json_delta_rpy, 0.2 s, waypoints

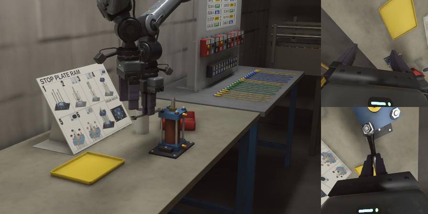R 348 101 167, 0 0 -100, -97 22 0, 13. L 304 308 255, 0 0 -100, 72 -70 0, 94. Base. Camera -311 1336 564, 43 -86 -26, -89 -45 1

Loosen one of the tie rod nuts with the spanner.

{"right": {"position": {"x": -18.3, "y": 0.8, "z": 0.0}, "rotation": {"roll": -0.1, "pitch": 0.2, "yaw": 13.2}, "grip": 0.08}, "left": {"position": {"x": -0.2, "y": 0.0, "z": 0.0}}, "base": {"forward": -0.1, "left": 0.2, "turn_left": 0.0}}
